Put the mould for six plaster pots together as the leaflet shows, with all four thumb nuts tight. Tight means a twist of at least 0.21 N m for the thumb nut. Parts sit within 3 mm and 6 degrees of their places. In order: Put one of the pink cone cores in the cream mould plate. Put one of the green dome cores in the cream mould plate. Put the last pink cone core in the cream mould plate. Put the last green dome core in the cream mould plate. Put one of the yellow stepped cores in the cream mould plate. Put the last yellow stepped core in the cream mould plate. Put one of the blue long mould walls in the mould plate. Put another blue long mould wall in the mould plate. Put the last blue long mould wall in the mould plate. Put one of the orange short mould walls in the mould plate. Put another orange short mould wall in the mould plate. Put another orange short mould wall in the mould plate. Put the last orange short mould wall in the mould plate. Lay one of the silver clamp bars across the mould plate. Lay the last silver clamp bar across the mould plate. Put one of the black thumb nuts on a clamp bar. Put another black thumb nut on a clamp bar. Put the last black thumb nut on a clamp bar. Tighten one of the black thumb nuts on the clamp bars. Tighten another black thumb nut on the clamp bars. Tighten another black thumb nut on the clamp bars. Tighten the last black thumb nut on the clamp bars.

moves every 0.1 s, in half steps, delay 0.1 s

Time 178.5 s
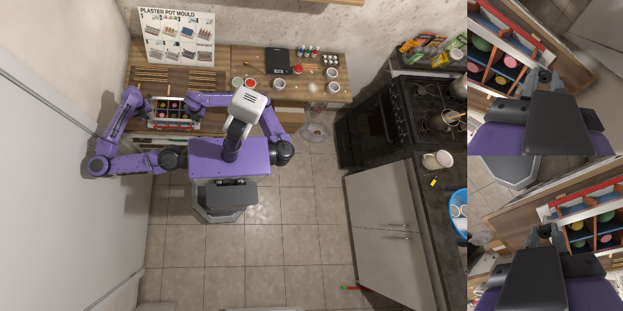C573 R476778382500600500404500528027e558740389 L408778382500600500406500466026e383734303

R500500500499674502500 L499502502500674500500
R500500500499674502500 L499502502500658500500
R500500500499674502500 L499502502500576500500
R500500500499658502500 L499502502500480500514
R499500502499576502500 L499502502500396500509
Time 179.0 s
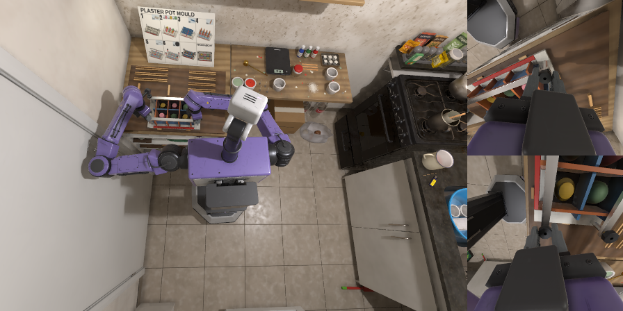C573 R476778382500600500483500599027e556748386 L408778382500600500422500562026e383736303

R499500502500478500515 L499502502500352500500
R499500502500396500509e506480509 L502500501500334500500
R499500502500350500500 L502500501500328500500
R500500500500332500500 L500500500500326500500
R501498498500328500500 L501500498500326500500
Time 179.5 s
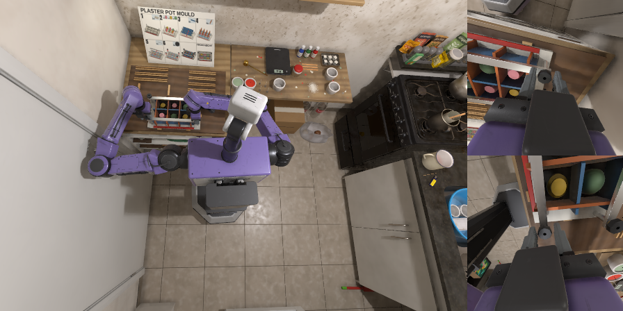C573 R476778382500600500481500598036e556749386 L408778382500600500401500486035e383735303

R501498498500326500500 L501500498500326500500
R501498498499326502500 L501500498500326500500
R500500500499326502500 L500500500500326500500
R500500500500326500500 L500500500499326502500
R500500500500326500500 L500500500499326502500
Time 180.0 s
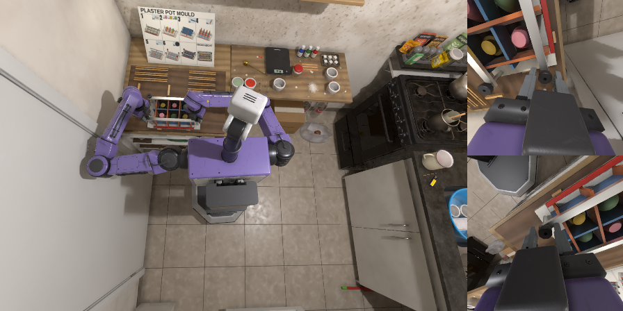C573 R476778382500600500404500526036e558740389 L408778382501600500469500405035e383733302

R500500500500326500500 L500500500500324500500
R502500501500326500500 L500500500500324500500
R500498500500326500500e505460504 L500500500500324500500
R501498498500326500500 L501500498500326500500
R501498498500326500500 L503500500500326500500
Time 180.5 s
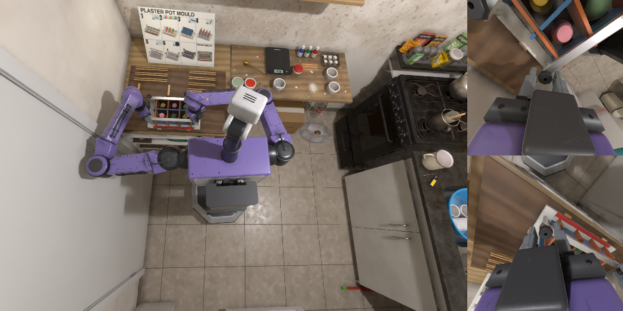C573 R476778382500600500434500425036e559730390 L407779382500600500572500431035e383732302

R500500500500326500500 L503500500500326500500
R500500500500326500500 L502500501500326500500
R500500500500326500500 L500500500500326500500
R500500500498326499500 L500500500500326500500
R500500500498326499500e498466496 L501500498501324498500
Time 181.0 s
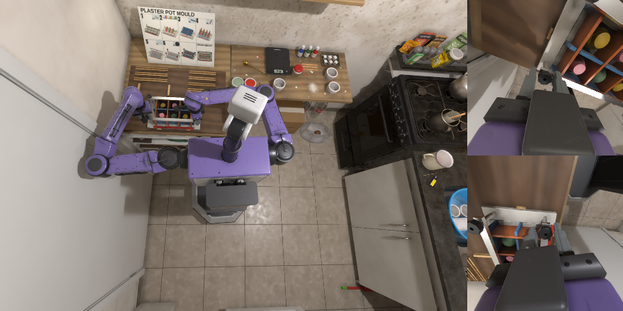C573 R476778382500600501539500408036e559722390 L408779382500600500594500535035e383730302

R500498500498326499500 L500498500501324498500
R500498500500326500500 L501500498500324500500
R500498500499324502500 L500500500500342500500
R502500501500324500500 L500500500500426500500
R502500501500342500500 L500500500500522500464
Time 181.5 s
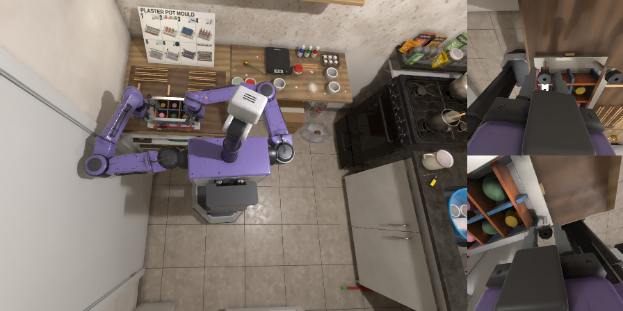C573 R476778382500600501600500495036e559716390 L408779382500600500510500599035e383730302

R500500500500426500500 L500498500500606500500
R501500498500522500464e499508502 L500500500500650500500
R500500500500606500500 L500500500500666500500
R500500500500650500500 L500500500500672500500
R502500501500666500500 L500500500500674500500
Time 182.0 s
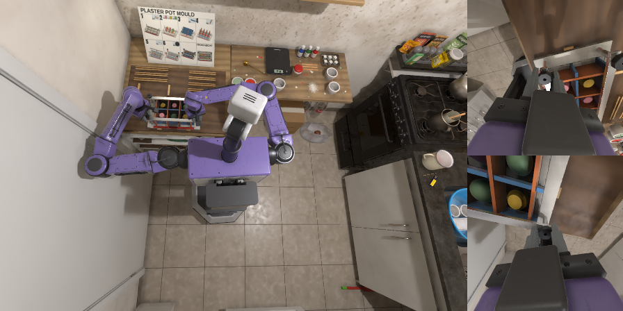C573 R476778382500600501594500534027e559714389 L408779382500600500553500585027e383730302

R502500501500672500500 L500500500500674500500
R502500501500674500500e504536505 L500500500500674500500
R502500501500676500500 L500500500500674500500
R502500501500676500500 L500500500500676500500
R500500500500674500500 L500500500500676500500
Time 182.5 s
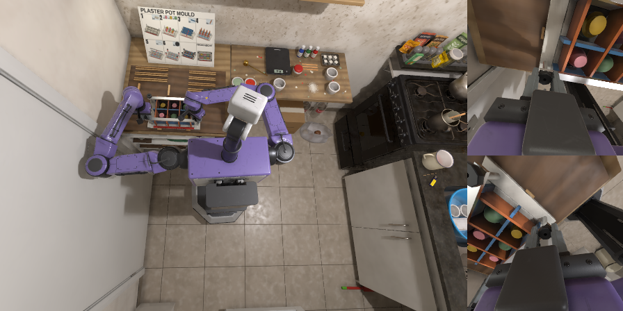C573 R476778382501600500574500433026e559720390 L408779382500600500599500490027e383731302

R500500500500674500500 L500500500500676500500
R500500500500674500500e502544501 L500500500500674500500e500502500
R502500501500676500500 L500500500500674500500
R502500501500676500500 L500500500500674500500
R502500501500676500500 L500500500500676500500
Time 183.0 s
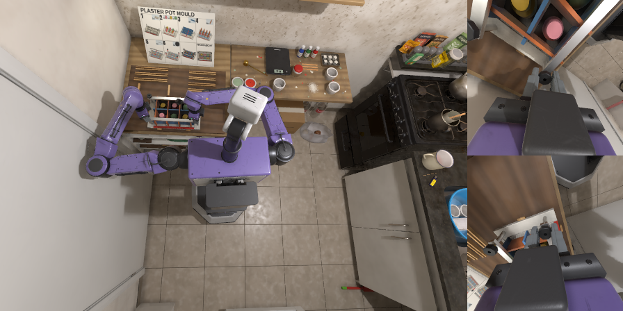C573 R476778382500600500472500404026e559727390 L408779382500600500534500406027e383732302

R502500501500674500500 L500500500500676500500
R502500501500674500500 L500500500500676500500
R500500503500674500500e492554491 L500500500500674500500
R500500503500674500500 L500500500500674500500
R500500503500676500500 L500500500500674500500
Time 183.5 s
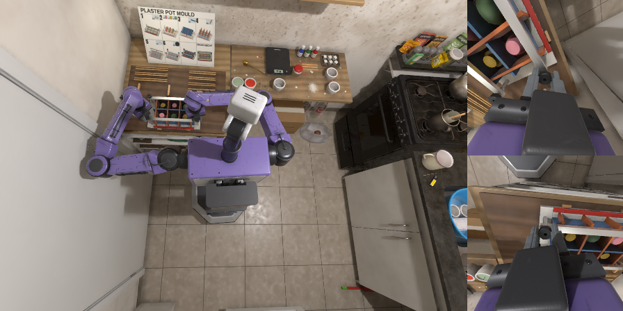C573 R476778381500600500401500483026e559736390 L408779382500600500430500429027e383733302

R500500503500676500500 L500500500500674500500
R502500501500676500500 L500500500500674500500
R502500501500674500500 L500500500500674500500
R502500501500674500500 L500500500500668500500
R502500501500674500500 L500500500500626500500
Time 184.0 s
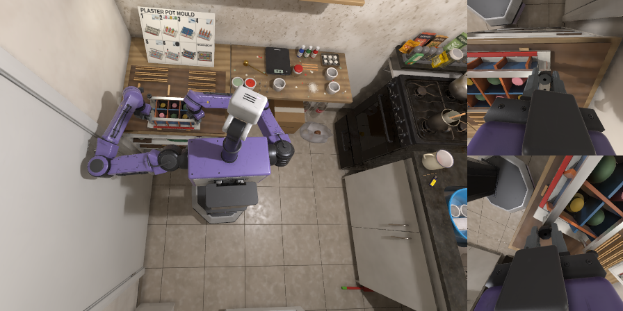C573 R476778381500600500442500582026e557745387 L408779382500600500405500531027e383735302

R502500501500666500500 L500500500500578500500
R502500501500626500500
hold
hold
R502500501499512502500
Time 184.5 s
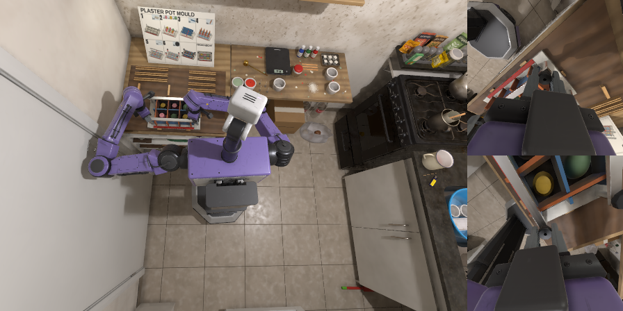C573 R476778382500600501533499594026e555752384 L408779382500600500436500577027e383736302

hold
hold
hold
R502500501500450500514 L500498500500450500515
R502500501500400500510 L500498500500400500509
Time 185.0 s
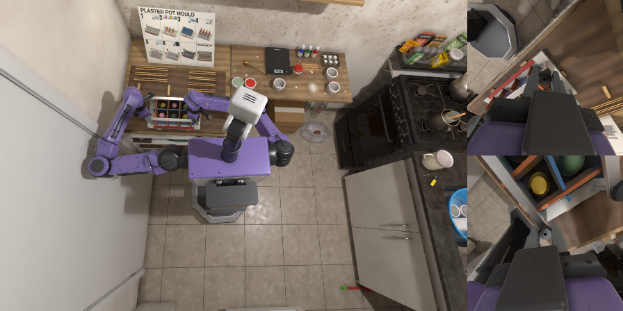C573 R476778382500600500538500592026e555753384 L408779382500600500436500577027e383736302

R502500501500354500500 L502498501500356500500
R501498498500334500500 L502500501500336500500
R501498498500328500500 L500500500500328500500
R501498498500326500500 L500500500500326500500
R500500500500326500500 L500498500500326500500
